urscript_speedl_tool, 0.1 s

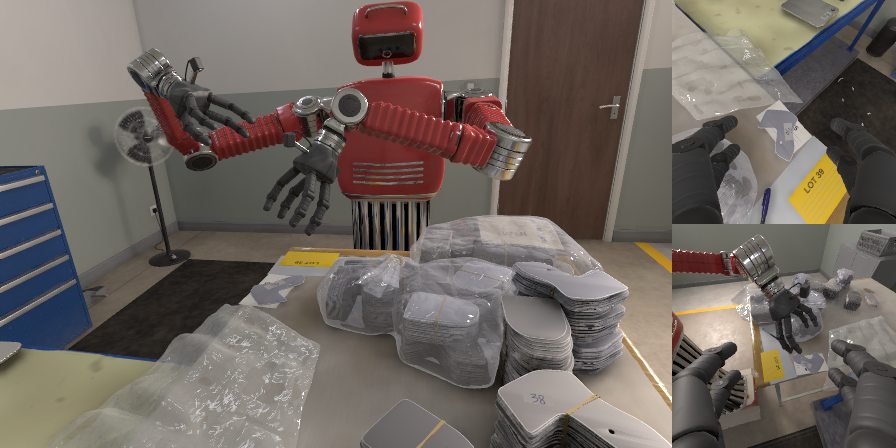R -232 79 865, 75 55 -37, -44 -2 -90, 105, tips 18 -60 147, 18 61 147, -18 61 147, -18 -61 147. L -106 237 736, -54 78 -33, -53 0 85, 104, tips 18 60 147, 18 -60 147, -18 -61 147, -18 60 147. Camera 382, -2 33 94, 100 6 0

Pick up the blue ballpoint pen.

speedl(in_tool([0.000, 0.000, 0.000, 0.00, 0.00, 0.00]), a=5) # right
rq_move(71) # right
set_thumb([0.000, 0.012, 0.001]) # right
set_index([0.000, -0.027, 0.000]) # right
set_middle([0.000, -0.027, 0.000]) # right
set_ring([0.000, 0.027, 0.000]) # right
speedl(in_tool([-0.048, -0.013, -0.035, -0.02, -0.12, 0.07]), a=5) # left
rq_move(73) # left
set_thumb([0.000, -0.014, 0.001]) # left
set_index([0.000, 0.032, 0.000]) # left
set_middle([0.000, 0.041, -0.003]) # left
set_ring([0.000, -0.030, 0.000]) # left
